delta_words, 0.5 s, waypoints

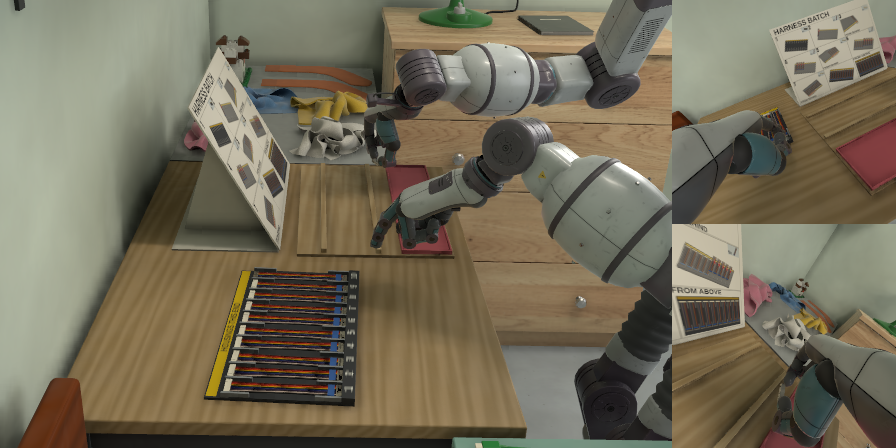R 108 648 1700, -2 100 5, -35 -5 94, 9, tips 24 36 133, 26 77 136, 9 55 82. L 159 620 1232, 2 97 25, 100 -1 -4, 0, tips 44 -96 117, 40 -136 150, 7 -50 81. Base. Camera 697, 1 42 91, 100 -3 0

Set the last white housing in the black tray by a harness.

R left 41 up 7 near 109 tipaway 2 ccw 35 tipright 2 close 3t501503499i500497499m500500502 L down 1t500500500i500501500m500500500 B500500500
